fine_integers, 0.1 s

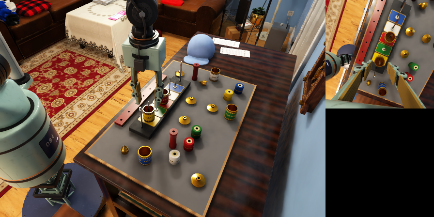R 568 38 152, 0 0 -100, 97 -26 0, 61. Camera 622 -562 707, 0 70 -71, 100 0 0
56818,3829,15156,24905,19100,8,6072

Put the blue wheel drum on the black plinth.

56720,920,18956,24937,19102,-47,6071
